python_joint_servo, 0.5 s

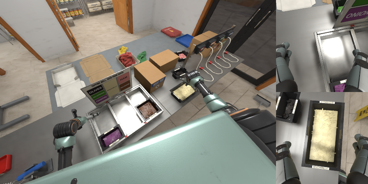R joints 3 44 80 17 -71 154, 474 -628 1018, 21 -46 -86, -91 -41 0, 126, tips 0 -90 136, 12 88 137, -12 89 137. L joints -18 10 124 7 -73 96, 440 265 1039, 54 0 -84, 1 -100 1, 126, tips 0 89 136, 12 -88 137, -12 -88 138. Torso joints 940. Base. Camera 119 -24 1689, 53 -17 -83, -31 -95 0
right.servo_j([0.060, 0.773, 1.402, 0.300, -1.246, 2.692])
right.gripper.move(0.126)
right.move_thumb(0.000, -0.090, 0.136)
right.move_index(0.012, 0.088, 0.137)
right.move_middle(-0.012, 0.089, 0.137)
left.servo_j([-0.314, 0.173, 2.163, 0.118, -1.272, 1.684])
left.gripper.move(0.126)
left.move_thumb(0.000, 0.089, 0.136)
left.move_index(0.012, -0.088, 0.137)
left.move_middle(-0.012, -0.088, 0.138)
torso.move(0.940)
base.move(0.000, 0.000, 0.000)

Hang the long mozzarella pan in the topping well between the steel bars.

right.servo_j([0.205, 0.749, 1.196, 0.249, -1.237, 2.710])
right.move_index(0.012, 0.088, 0.138)
left.servo_j([-0.316, 0.174, 2.166, 0.118, -1.271, 1.685])
left.move_thumb(0.000, 0.090, 0.136)
left.move_index(0.012, -0.088, 0.138)
left.move_middle(-0.012, -0.089, 0.138)
